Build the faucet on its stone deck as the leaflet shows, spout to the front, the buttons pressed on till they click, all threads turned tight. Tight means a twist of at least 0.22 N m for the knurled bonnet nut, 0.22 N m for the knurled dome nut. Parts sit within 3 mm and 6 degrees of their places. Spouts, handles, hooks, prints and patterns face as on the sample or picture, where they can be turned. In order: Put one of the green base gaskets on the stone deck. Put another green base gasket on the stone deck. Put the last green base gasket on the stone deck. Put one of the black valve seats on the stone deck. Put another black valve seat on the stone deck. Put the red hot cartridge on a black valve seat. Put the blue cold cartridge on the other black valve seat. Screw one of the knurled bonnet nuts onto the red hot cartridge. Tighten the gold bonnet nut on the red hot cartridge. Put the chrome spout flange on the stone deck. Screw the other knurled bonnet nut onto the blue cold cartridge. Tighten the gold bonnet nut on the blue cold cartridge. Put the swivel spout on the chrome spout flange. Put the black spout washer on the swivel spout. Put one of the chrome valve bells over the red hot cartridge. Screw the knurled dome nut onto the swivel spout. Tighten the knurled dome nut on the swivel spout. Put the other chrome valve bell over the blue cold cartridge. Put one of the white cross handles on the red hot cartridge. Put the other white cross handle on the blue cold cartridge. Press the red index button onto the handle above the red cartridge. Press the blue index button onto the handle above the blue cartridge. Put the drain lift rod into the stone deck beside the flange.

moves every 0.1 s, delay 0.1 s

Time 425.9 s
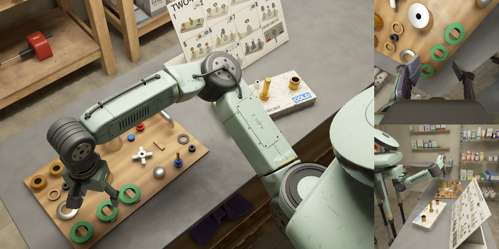C552 R446709361500600500598500481074e517663416

R503515501
R503519502
R503519501e503506505
R503520501e503506505
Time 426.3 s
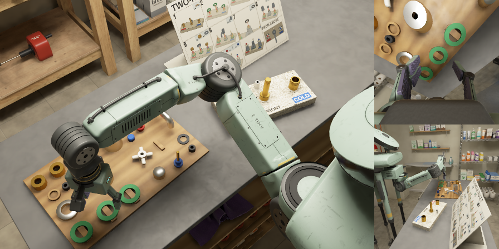C552 R447714362500600500598500481074e517665417

R503520502e502507505
R502518501e502507505
R502515501500500500475
R501509500
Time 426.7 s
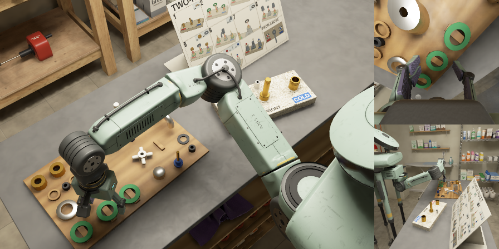C552 R448723362500600500598500481074e518668419

R500504500
R500501500
hold
hold
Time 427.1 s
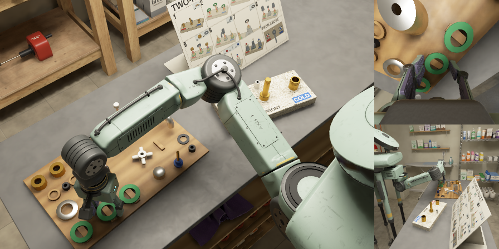C552 R449725362500600500598500481055e518669420

R502490502
R506479505500500500493
R515471513500499500504
R526470522
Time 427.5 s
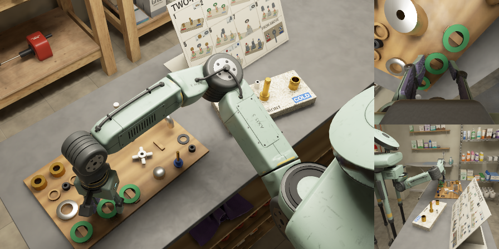C552 R450719364500600500598500481054e522666421

R535473529499499500500e541491517
R539477532500499499500e546493517
R540481534500498499500e547498516
R542484536
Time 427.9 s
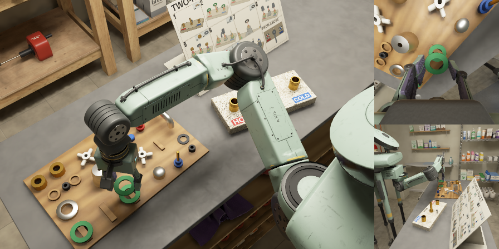C552 R463709374499600500598501482054e536664426

R543486536500499499500
R542487535500498499500
R542489536
R542491536500499499500e549508504
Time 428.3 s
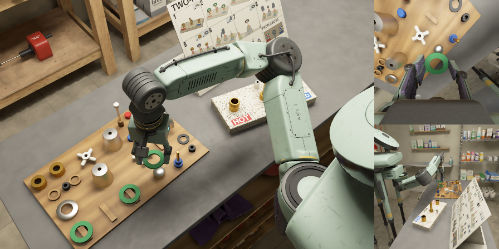C552 R481703389499600500599501485054e557667433

R543491537500499499500e556498496
R542492536500498499500e555496492
R543492536e556495487
R543494536501499499500e552498485
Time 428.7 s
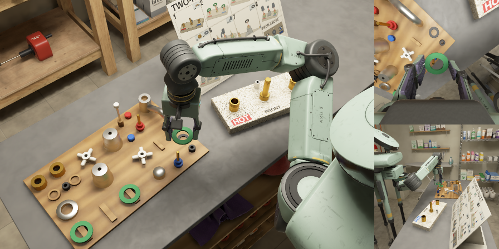C552 R499699405499600499599501487054e580668432

R543494536501498499500e550497481
R543495536e546499480
R543495537500499499500e544497477
R543496537500499500500e539500477
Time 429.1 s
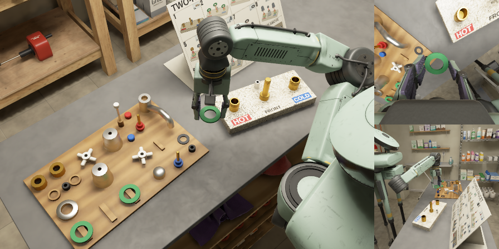C552 R517696420500600500599500489054e601667425

R542497536500498500500e535497475
R543498536e530498477
R543499536501499499500e527495476
R543501537501499499500e522499480
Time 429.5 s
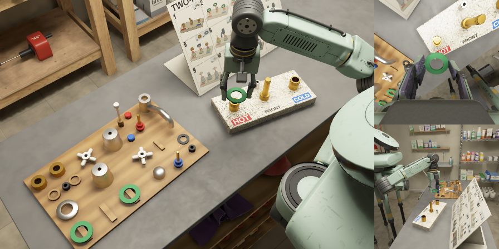C552 R538695437499600499600501492054e620667412

R542503536e518498481
R538505532500499500500e515498483
R528508524e511501489
R518509517501499499500
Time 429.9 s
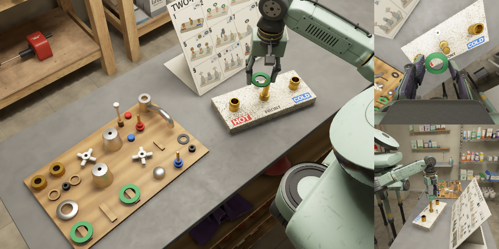C552 R553696450500600499600500493054e625667406

R508507508501499499500
hold
R500500500
hold
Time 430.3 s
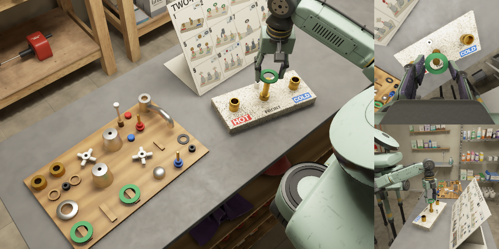C552 R558699454500600500600500494054e627668405

hold
R499502499
R499505499
R499509499
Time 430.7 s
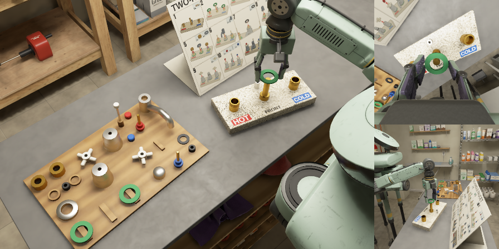C552 R558699454500600500600500494054e627668405

R500513500
R500520500
R500525500e506511499
R500529500e506512499
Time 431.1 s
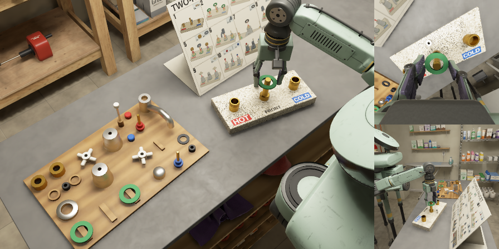C552 R558706454500600500600500494054e628671406

R500528500e506513500
R500525500e505512500
R500519500
R500515499
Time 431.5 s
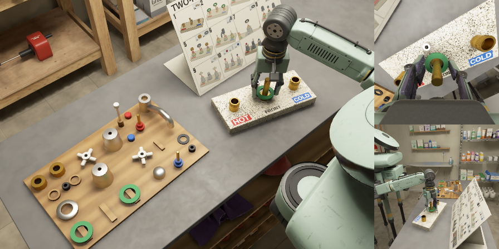C552 R558717454500600500600500494054e631676406

R500512500
R500507500
hold
hold
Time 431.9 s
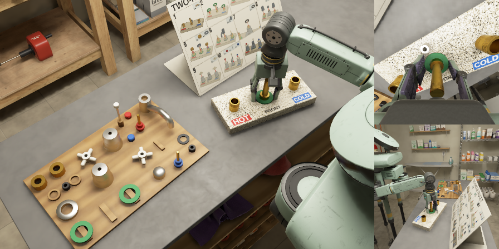C552 R558721454500600500600500494054e632679406

R500501500500500500512
hold
hold
hold
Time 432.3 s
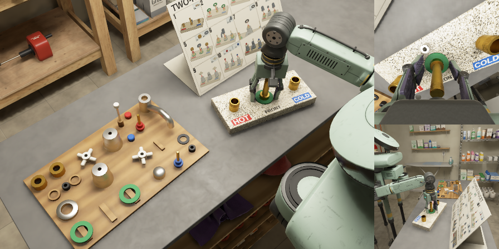C552 R558721454500600500600500494066e632679406

hold
hold
R502492497
R504484492
R505475482
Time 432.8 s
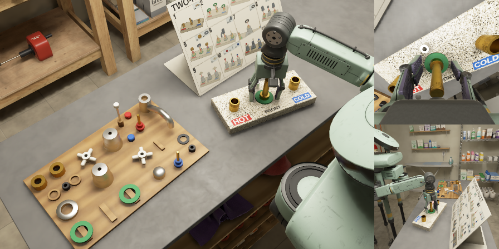C552 R558720454500600500600500494066e632679405

R503470472500499500500e506484485
R493469464e502480487
R483474461499498500508e497481493
R473480460e491481500
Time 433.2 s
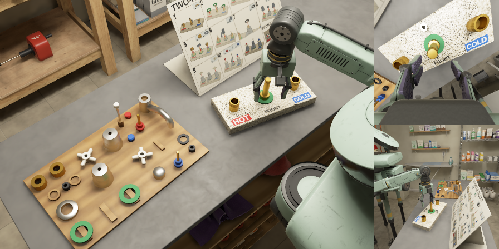C552 R558709443500600501600500495066e634673400

R467485461499498500500e485479505
R463490463e481485514
R460494464499499500500e476494524
R458497466499499500500e471498530
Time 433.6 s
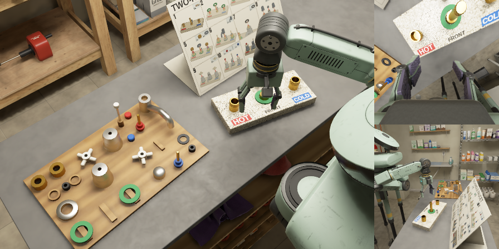C552 R546702427500600501600500497074e629665402

R457500468500498500500e466497531
R456501468500498501500e460501534
R455503469e456500533
R455505470499499501500e454494526
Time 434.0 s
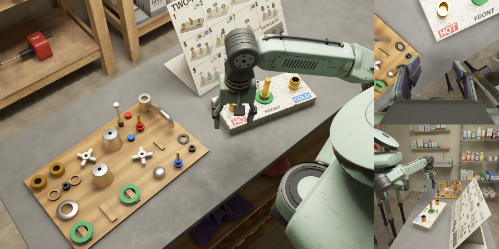C552 R528701413501600501600499500074e614664415

R454506470499498500500e448495526
R454506471e446495522
R455507473499499501500e445499519
R455509473500498501500e443502516
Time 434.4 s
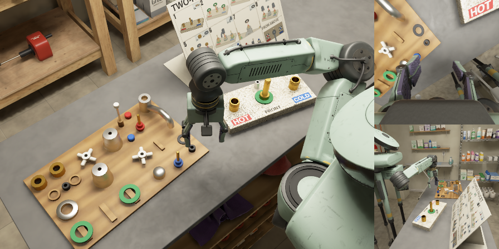C552 R508703400501600500600499502074e592661425

R454510474500498501500e440508515
R453511474e439509511
R455512475500499501500
R455514475500498501500e443508500
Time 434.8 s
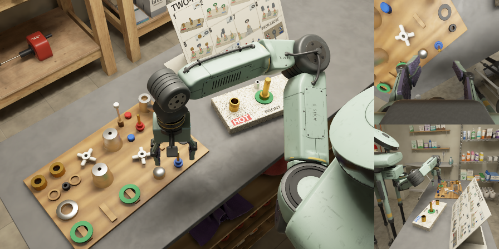C552 R487708387501600500600499504074e561663431

R454515476e443515499
R456517478499499501500
R460518480500499501500
R472517486500499501500
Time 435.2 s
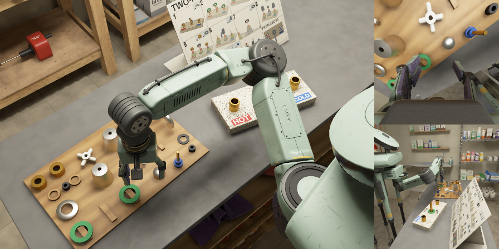C552 R470714378501600500600499506074e542666430

R482515491500499501500
R491509497
hold
hold
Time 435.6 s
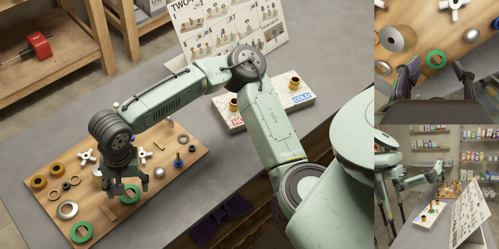C552 R462719374501600500600499507074e533668427

hold
hold
R500505501
R500511501
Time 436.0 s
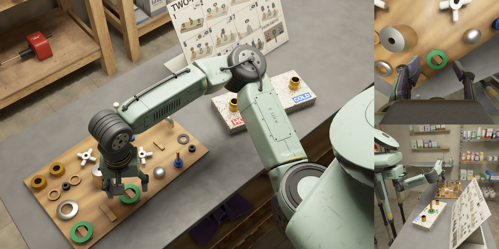C552 R461720374500600500600500507074e533669428

R500513500
R500511500500500500475
R501507500
R500504500
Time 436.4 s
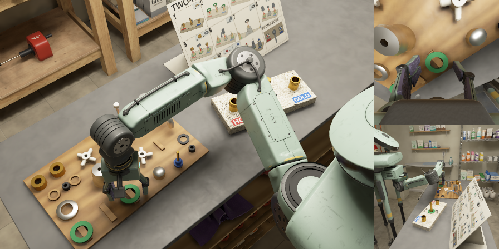C552 R461724374500600500600500507074e533671428

R500501500
hold
hold
hold
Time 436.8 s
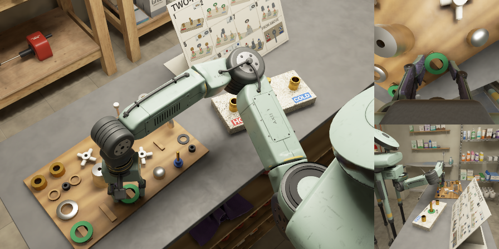C552 R462725374500600500600500507054e533671429

R500490501500500500494
R502479502
R509470509e514486500
R518466517e526486503
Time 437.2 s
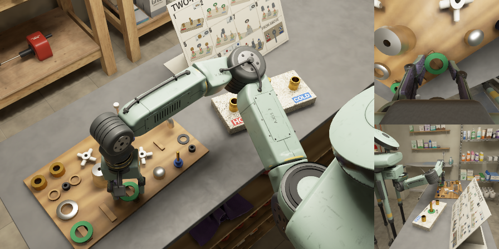C552 R462719375500600500600500507053e536668428

R527469526e536491507
R534476532
R538482536
R539487537
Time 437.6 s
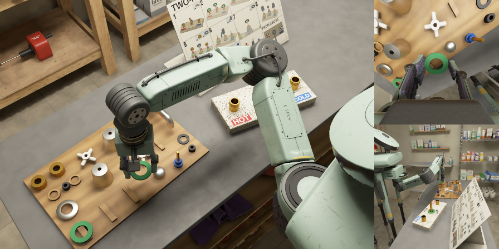C552 R472708385499600500600501507053e548666431

R539491538
R539494538e547511505
R539496538e551502498
R540497539e554498493
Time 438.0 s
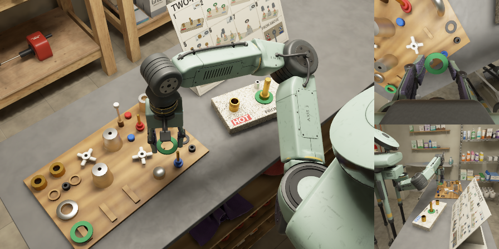C552 R489703400499600500600501507053e568670434

R539498537e552495488
R539500537e550497486
R539501537e545503486
R539502538e543499482
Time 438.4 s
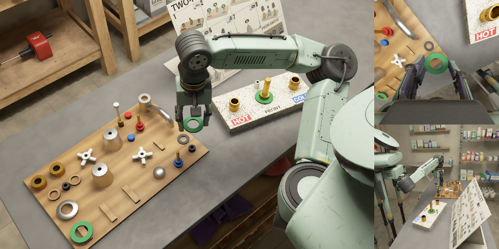C552 R506703416500600500600500507053e591669430

R539504538e540502482
R539506538e537501481
R537510535e532501481
R534511533e526505485
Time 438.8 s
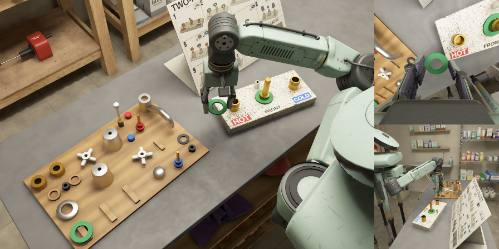C552 R522704432500600500600500507053e608671422

R524513523e517510492
R515513515
R506508507
R502503502500500500500
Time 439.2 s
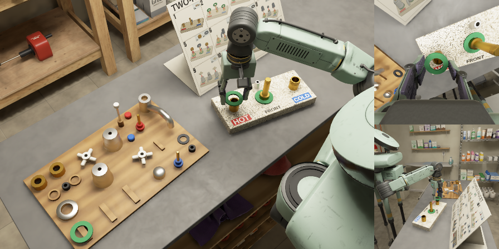C552 R534710443500600500600500507053e617675418

hold
hold
R500504499e501497498
R500509499e503495496
